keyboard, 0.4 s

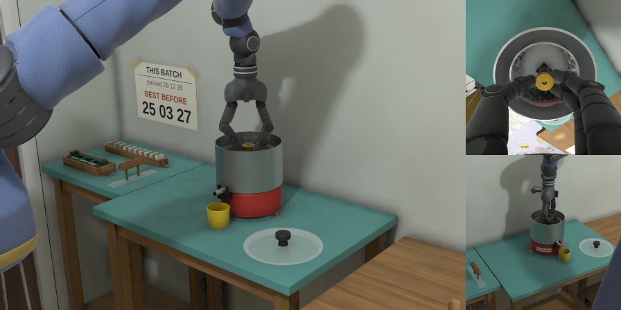R 22 505 1601, 0 100 -1, 100 0 0, 25, tips 0 -25 177, 15 23 178, -15 23 178. Camera 684, -1 32 95, 100 3 0

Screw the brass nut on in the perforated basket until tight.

> d1 f1 e41 x16 thumb 0 4 -1 index 0 -5 -1 middle 0 -3 0
